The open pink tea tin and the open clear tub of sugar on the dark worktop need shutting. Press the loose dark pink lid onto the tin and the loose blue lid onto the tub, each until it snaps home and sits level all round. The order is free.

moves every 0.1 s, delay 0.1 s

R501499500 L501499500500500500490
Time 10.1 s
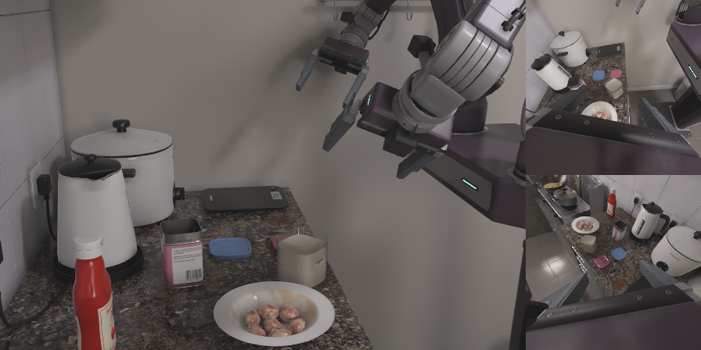C517 R533554590454567441412472537110e595473588 L536555461475561575593536502110e592482450

L500501504501498498500
L498504510501494496500
L496507517502491494500
R500500501 L494508523502488492500
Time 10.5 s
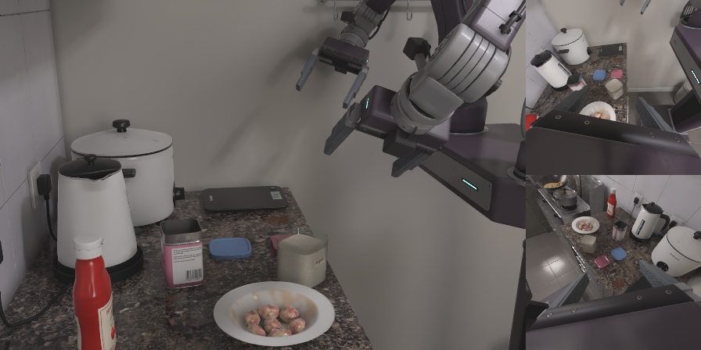C517 R533554590454567441412472537110e595472588 L536556464473561574594532507100e592481451

L493510527502486490500
L493512529502485489500
L492513530501485489500
L492513532500486489500
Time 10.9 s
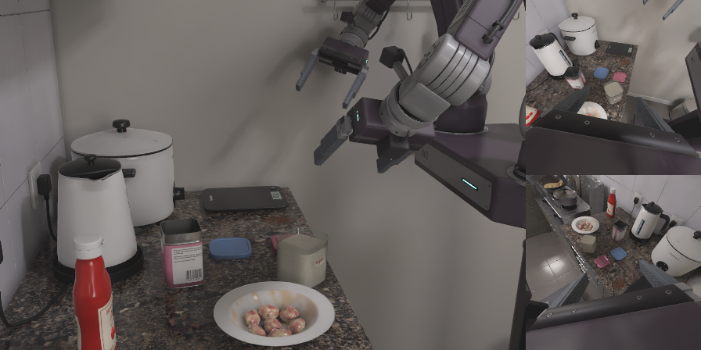C517 R532554590454567441412472537110e595473588 L532562477467564569594515531100e593477459

L492514534500486488500
L491515536499486488500
L490516538498486489500
L490517540498485490500
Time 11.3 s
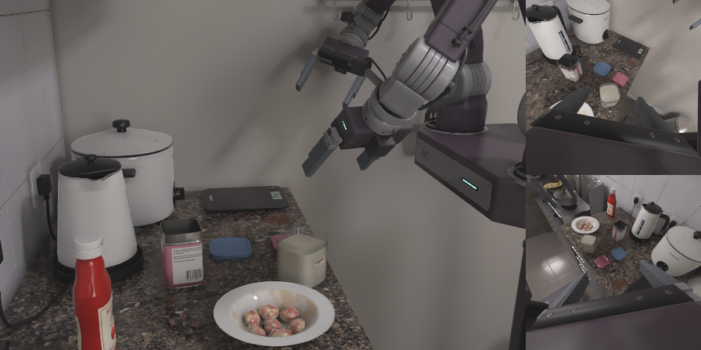C517 R532554590454567441412472537110e595472588 L528569493466571561587500549100e593475468

L490518542497485490500
L490519543496485491500
L489519544497484492500
L488518545497483493500
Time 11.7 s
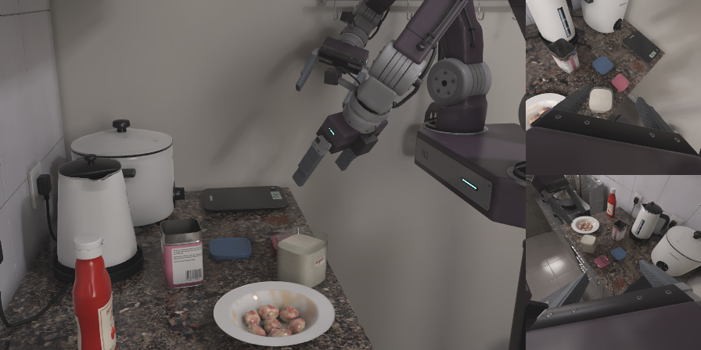C517 R532554590454567441412472537110e595472588 L523577512464579549573491568100e590476479

L488519544497483494500
L489520542497482496500
L489521538497482497500
L490522534498482498500
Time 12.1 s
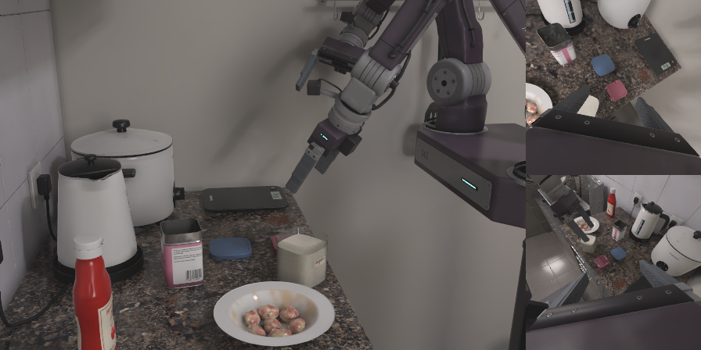C517 R532554590454567441412472537110e595472588 L519587529459585534551490585100e584480492

L491524529498482498500
L493526524497482499500
L493527519497482500500
L494528515498482501500
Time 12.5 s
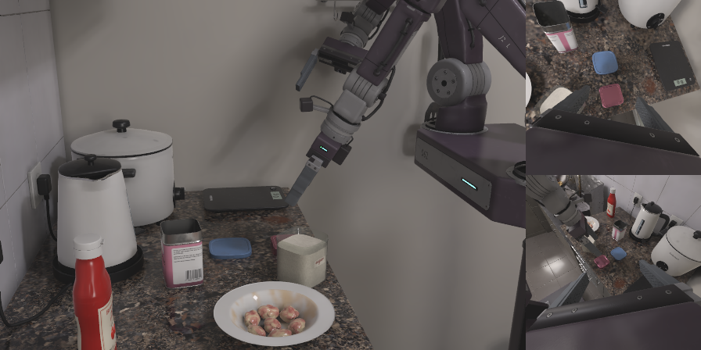C517 R532554590454567441412472537110e595472588 L516597539455587520529493595100e580486503

L495528511498482501500
L497528507497483502500
L499526503497484502500
L499522500498486502500
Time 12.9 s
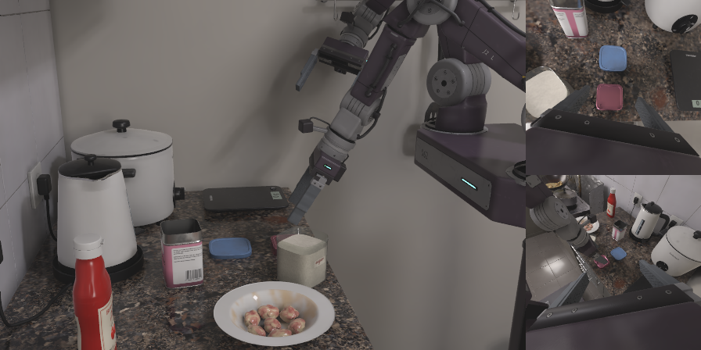C517 R532554590454567441412472537110e595472588 L514611543450587502500498600100e575500518

L499517499499489502500
L500512499499492502500
L501507499499495501500
hold
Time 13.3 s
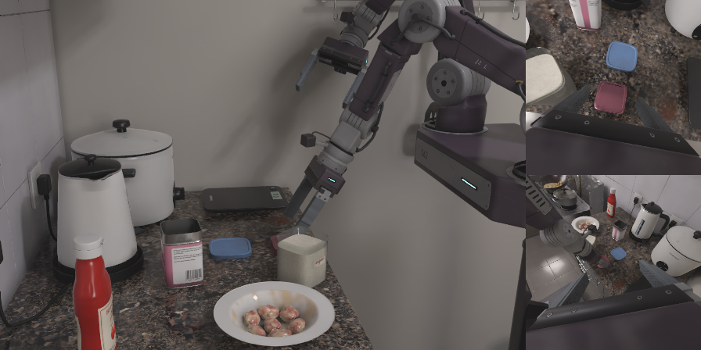C517 R532554590454567441412472537110e595472588 L514617543449586494488500599100e574505522

hold
hold
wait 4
L499503498
L496507497
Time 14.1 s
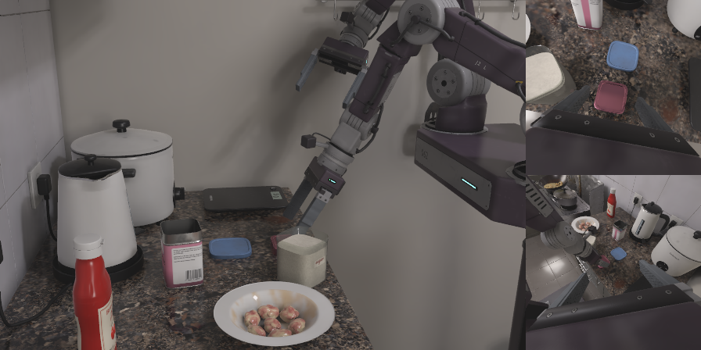C517 R532554590454566441412472537110e595472588 L514618543449586493487500599100e574507523

L494513497
L494517498501501501500
L496517499
L499514499
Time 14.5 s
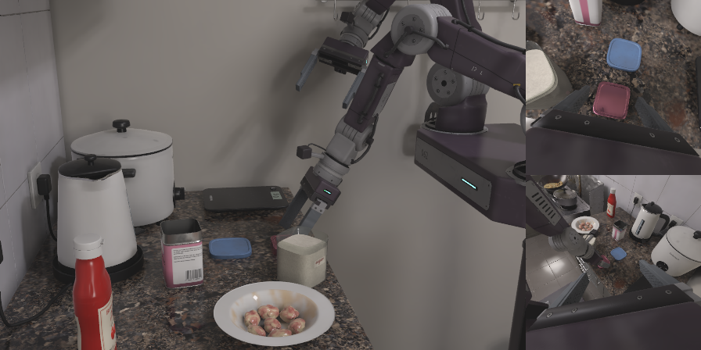C517 R532554590454567441412472537110e595472588 L511625543448585494488500599100e571512524

L501509499
L501505499
hold
L501500499
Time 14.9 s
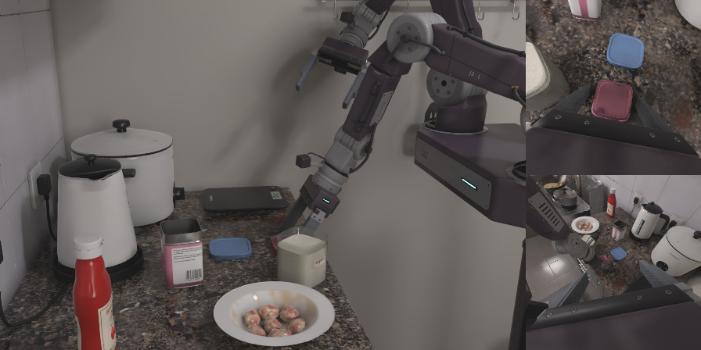C517 R532554590454567441412472537110e595472588 L511628542448585494488500599100e570514524

hold
L501499500500500500460
L501499500500500500460
L501499499500500500460
L501500499500500500460
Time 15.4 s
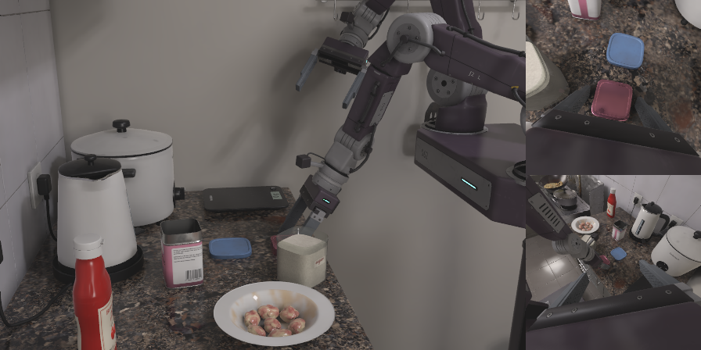C517 R532554590454567441412472537110e595472588 L511628543448585494488500599081e570515524

L501500499500500500490
L501500499500500500490
L500500499500500500490
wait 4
L501492499
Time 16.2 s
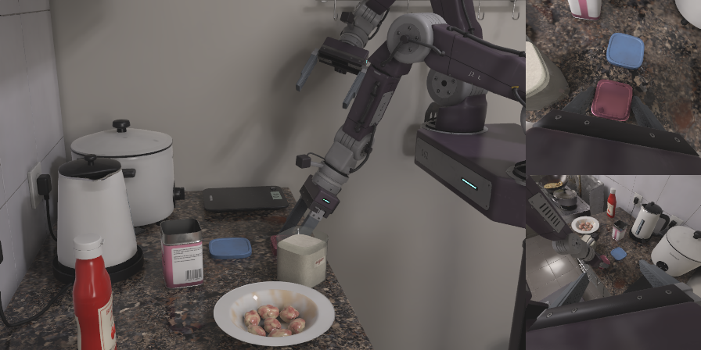C517 R532554590454566441412472537110e595472588 L511628543448585494488500599081e570515524

L500482498499499500500
L494470493499498501500
L488461488499497501500
L481456483498497501500
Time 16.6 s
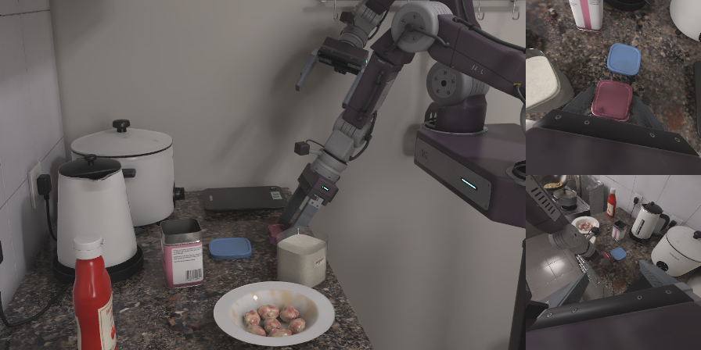C517 R532554590454566441412472537110e595472588 L508616540447585492486500599081e572507521

L477455480497497502500
L472459477497496502500
L467465474497496502500
L462473470497497502500
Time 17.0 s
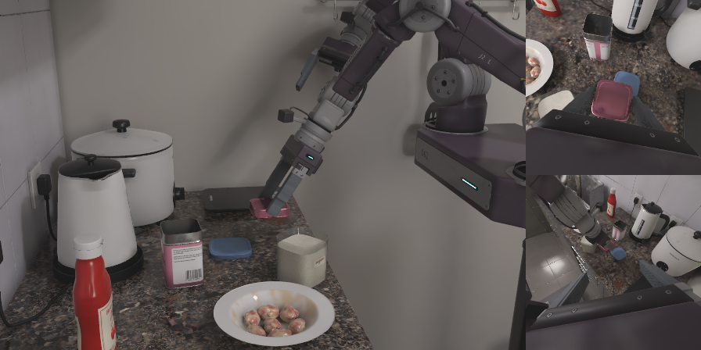C517 R532554590454566441412472537110e595472588 L496599531446583486480504598081e572500513

L460480468497497502500
L459488467498497502500
L460494468498497502500
L466497472498497502500
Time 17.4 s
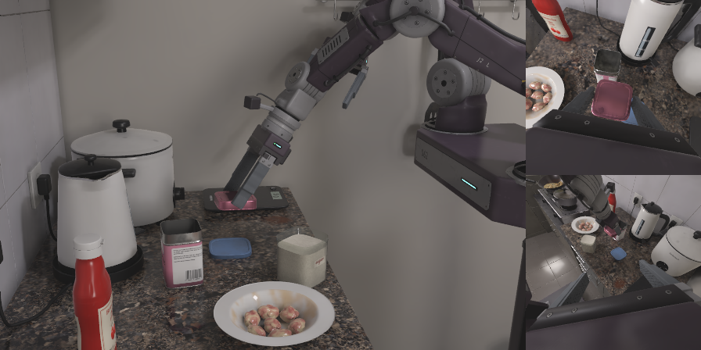C517 R532554590454567441412472537110e595472588 L479593518446582481476507597081e564504506

L473498478498498502500
R502499499 L482499485498499502500
L489499491
L495499495
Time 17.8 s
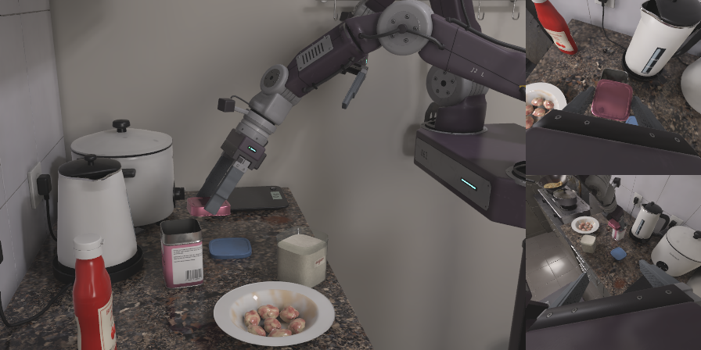C517 R532554590454567441412472537110e595472588 L470593511445581478474508596081e560509504

hold
L501499499
hold
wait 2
L495503497500499500500
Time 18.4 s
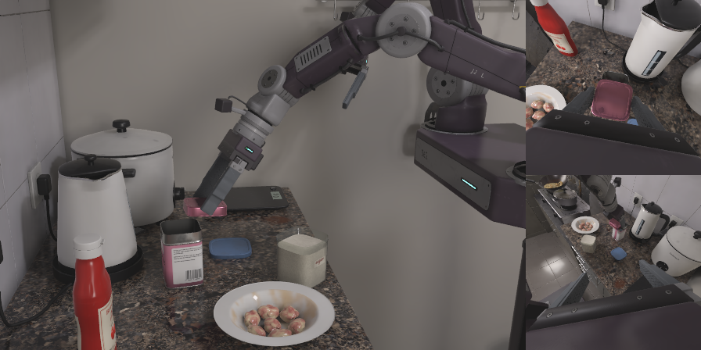C517 R532554590454567441412472537110e595472588 L469593510445580478474508596081e559510504

L489508496
L484510495
L482509494
L484507494
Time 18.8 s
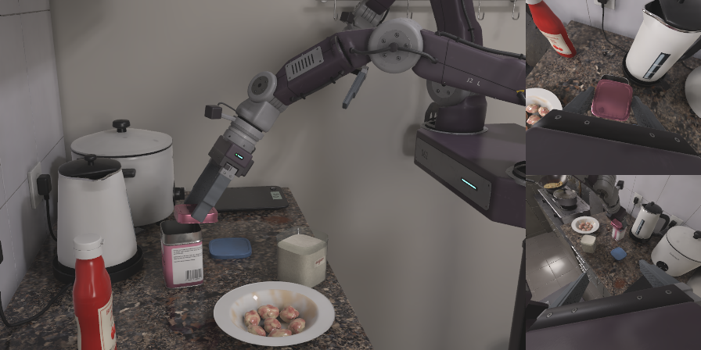C517 R532554590454567441412472537110e595472588 L462597509446581477473509596081e555519503

L487505494
L491502494
L494500493501500501500
L498502495502500500500
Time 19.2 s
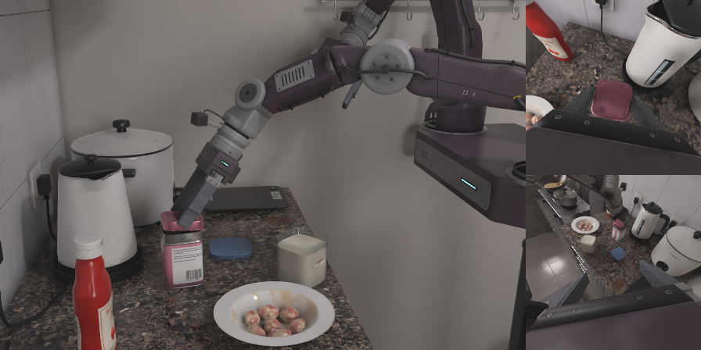C517 R532554590454567441412472537110e596472588 L458599507445581477473508596081e553525502

L500504498503500499500
L501506498504500497500
L501506498506500497500
L501506499506500497500
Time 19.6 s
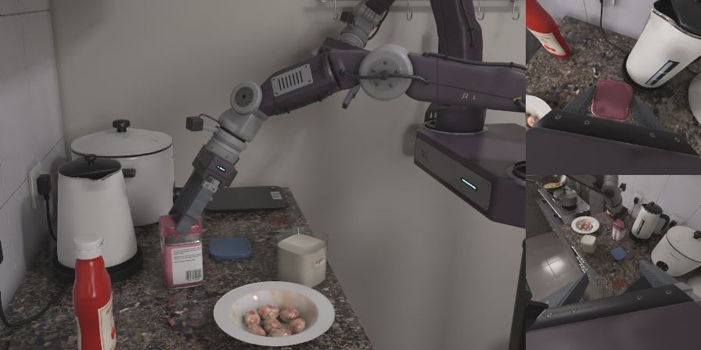C517 R532554590454567441412472537110e596472588 L457601506448584483473503596081e552528499

L501505500504500498500
L501506499
L502506499
L502508499
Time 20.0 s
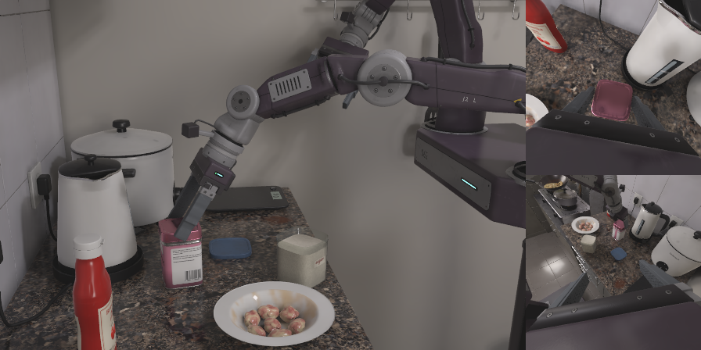C517 R533554590454566441412472537110e595472588 L457603506449585486473499596081e551529498

L502510499
L502512499
hold
L502513499
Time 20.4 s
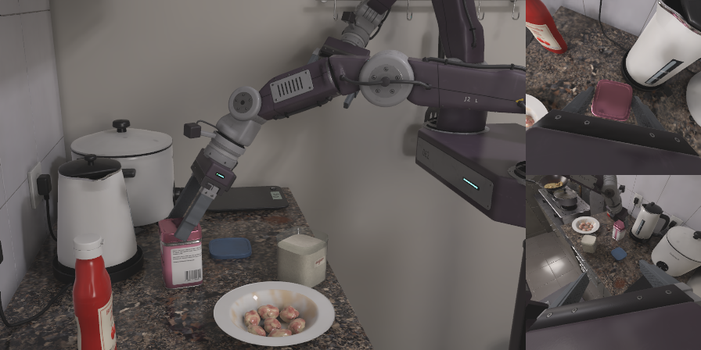C517 R533554590454566441412472537110e595472588 L457603506448584486473500596081e551530499

hold
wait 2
L502508499
L502505499
L502502499
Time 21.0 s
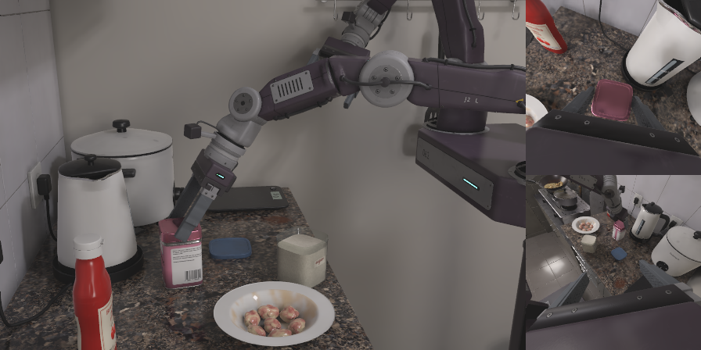C517 R533554590454566441412472537110e595473588 L457603506448584486473500596081e551530499

L502500499501500498510
L502499499501500499509
L502499499500500499500
hold
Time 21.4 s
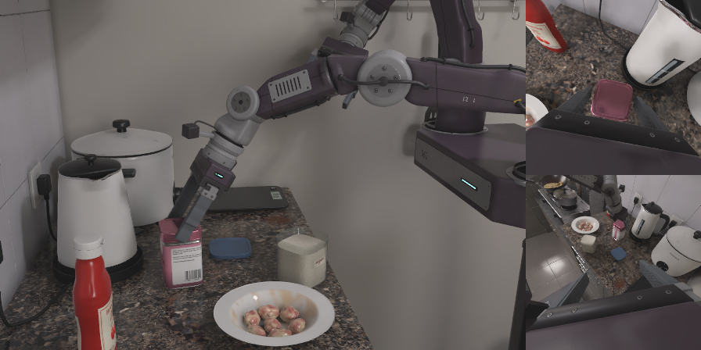C517 R532554590454567441412472537110e595473588 L457603506449585486473500596090e551530498

L502498499
L501492499
L500486499
L499485498
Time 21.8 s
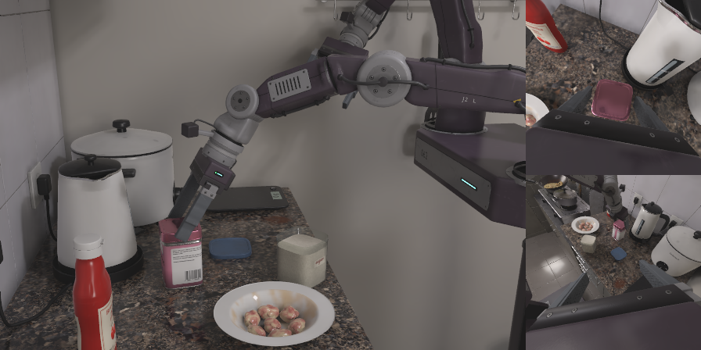C517 R532554590454567441412472537110e596472588 L457602506450585486473500596090e551529498

L498488498
L499493498
hold
hold
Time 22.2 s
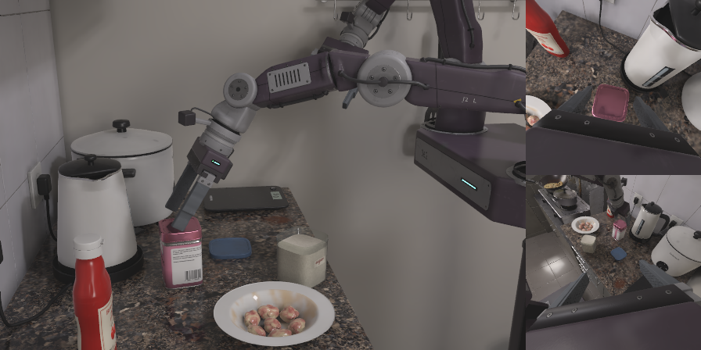C517 R532554590454567441412472537110e596472588 L456597506450585486473500596090e551530498

L501499500500500501460
L501499500500500501460
L501500499500500500460
L502500499500500500472
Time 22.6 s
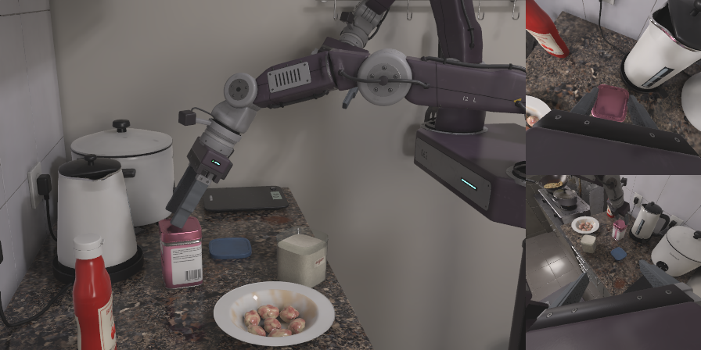C517 R532554590454567441412472537110e596472588 L456597506450585486473500596050e551530498

L502500499
hold
hold
L501500499
L501501499
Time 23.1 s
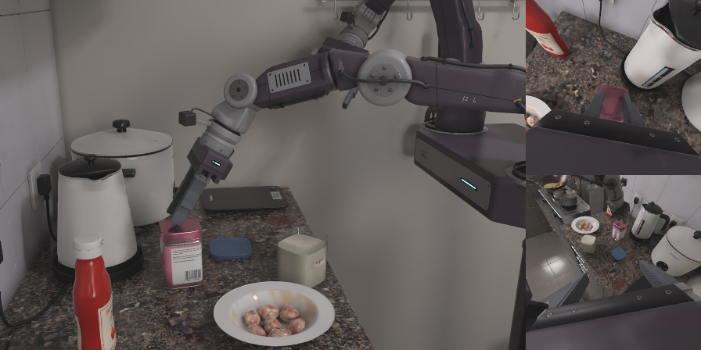C517 R532554590454567441412472537110e596472588 L456597506449585486473500596036e551529498

L501504499
L501506499
L502507499
L502508499
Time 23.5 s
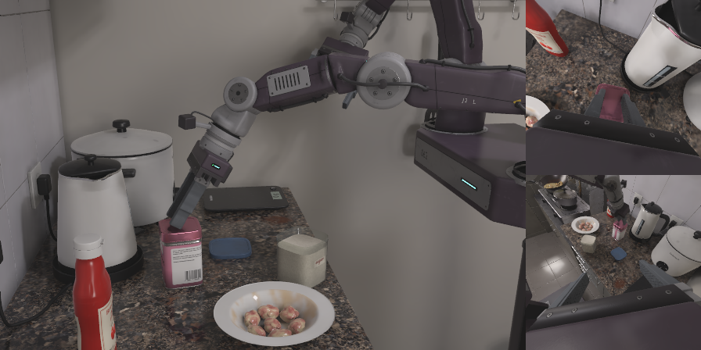C517 R532554590454567441412472537110e596472588 L456599506449585486473500596036e551531498

L502512499
L502515499
L502517499
L502519498
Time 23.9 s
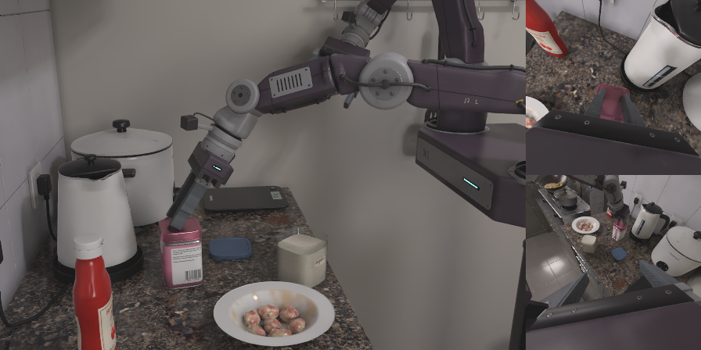C517 R533554590454566441412471537110e595472588 L456599506447584486473500596036e551531498

hold
hold
hold
L502511499
L503504500
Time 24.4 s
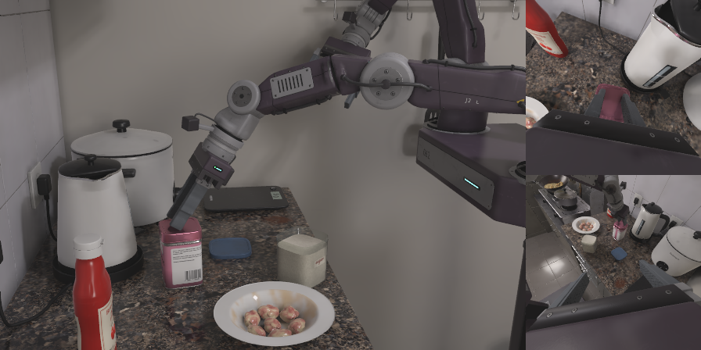C517 R534554590454566441412471537110e595473588 L456600506447584485473500596036e551531498

L508492508501501496500
L515481518501503496500
L523478529501503497500
L530486538501503498540
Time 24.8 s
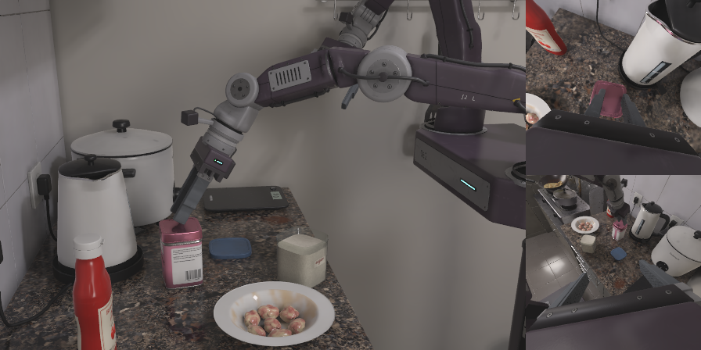C517 R532554590454567441412472537110e595473588 L458596510451586487475500597036e552526500

L531498540501503498540
L529509538501504497540
L524524533501504496540
L520535527501503497540
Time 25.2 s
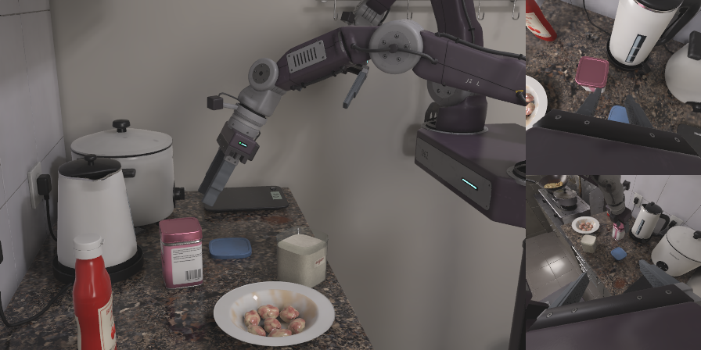C517 R533554590454566441412472537110e596472588 L472596528453588491481500598077e558518509

L517540523501503497533
L515538520501503497500
L513532516501503498500
L510525511501503499500
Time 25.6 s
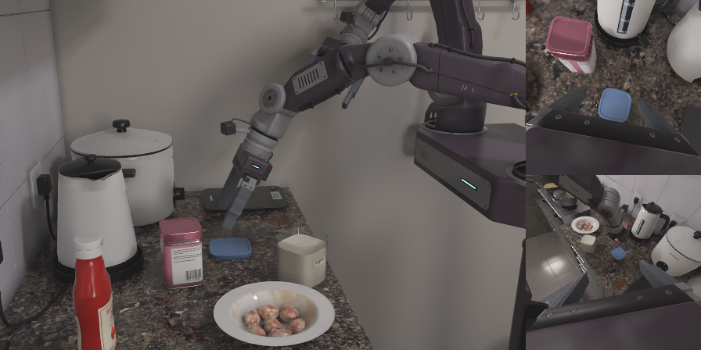C517 R532554590454567441412472537110e596472588 L478611537457590493484500599110e558524513

L508518507
L505511504
L503505502
hold
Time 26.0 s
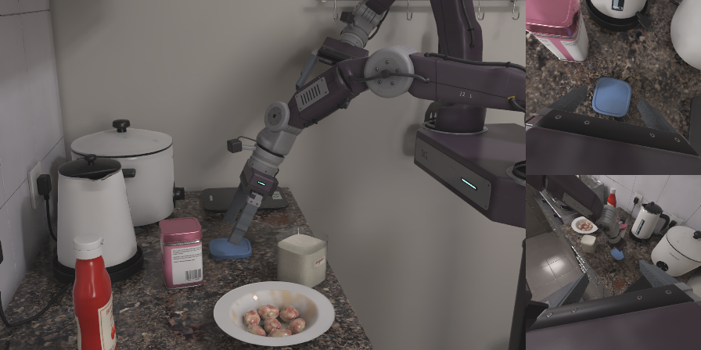C517 R532554590454567441412472537110e596472588 L481620541457590494487500599110e558530516

L501499499500500499500
hold
hold
L498504499
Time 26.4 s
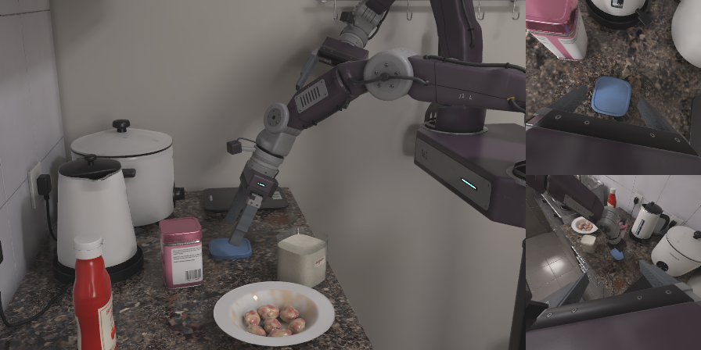C517 R532554590454567441412472537110e596472588 L481620542458591494487500599110e558530516

L496510498
L496515498500501501500
L496515498
L498512499
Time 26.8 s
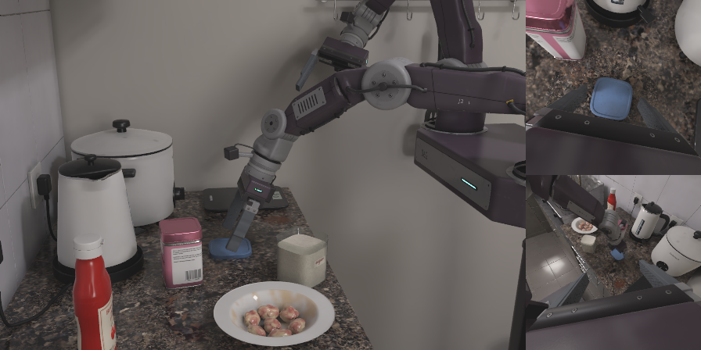C517 R532554590454567441412472537110e596472588 L479624541458591494487500599110e557535515

L500507499501500500500
L501503499
hold
hold
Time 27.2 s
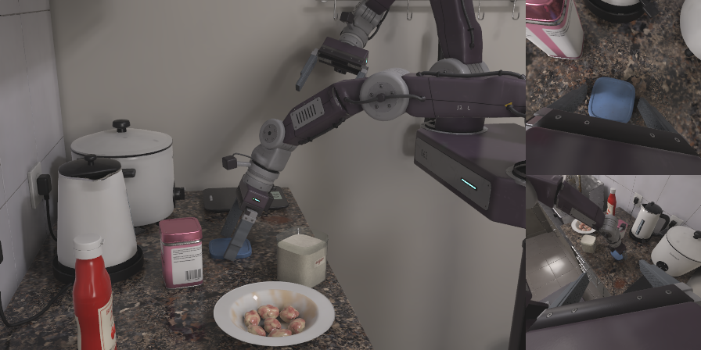C517 R532554590454567441412472537110e596472588 L478628541458591495488500599110e557539515

L501499500500500500460
L501499500500500500460
L501499499500500500460
L501499499500500500460
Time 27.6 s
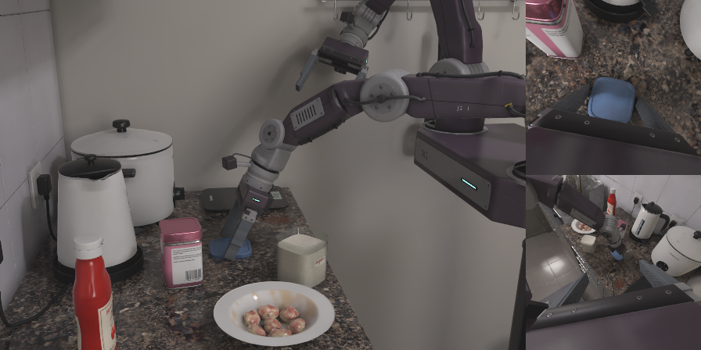C517 R532554590454567441412472537110e596472588 L478628541458591495488500599094e557540515

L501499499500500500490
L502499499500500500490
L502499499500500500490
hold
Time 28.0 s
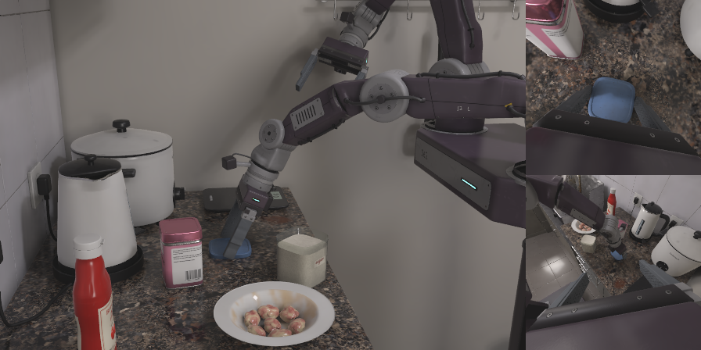C517 R532554590454567441412472537110e596472588 L478628541458591495488500599094e557540515

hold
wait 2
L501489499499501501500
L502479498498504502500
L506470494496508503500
